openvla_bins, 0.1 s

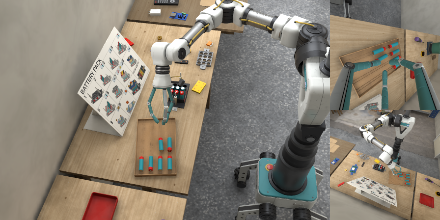R -12 46 1562, -1 97 24, -72 17 -68, 27, tips 0 -20 200, 18 10 200, -18 10 200. Base. Camera 2176, -6 -61 -79

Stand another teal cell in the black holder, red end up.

126 141 134 126 141 126 40 128 128 128 128 128 128 128 128 128 128 128 128
